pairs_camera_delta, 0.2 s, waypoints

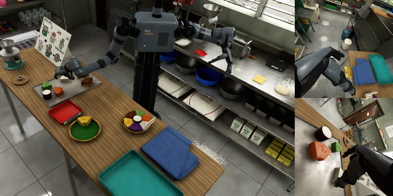R -615 -151 1717, -15 36 92, -99 -9 -12, 53, tips 17 -1 124, 28 93 125, 6 44 75, -13 40 66. L 412 -169 1380, -71 70 9, -70 -72 7, 96, tips 17 13 122, 29 -106 124, 6 -107 125, -18 -107 121. Base. Camera 1188, 9 -74 -67

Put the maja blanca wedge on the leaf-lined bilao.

R: position x=-18 y=-45 z=+74 rotation rx=-3.1 ry=+14.8 rz=+13.6 grip=+1 thumb thumb_x=+0 thumb_y=+0 thumb_z=+0 index index_x=+0 index_y=+0 index_z=+0 middle middle_x=+0 middle_y=+0 middle_z=-1 ring ring_x=+0 ring_y=+0 ring_z=-1 | L: position x=+0 y=+0 z=+0 | base forward=+0 left=+0 turn_left=+0.0
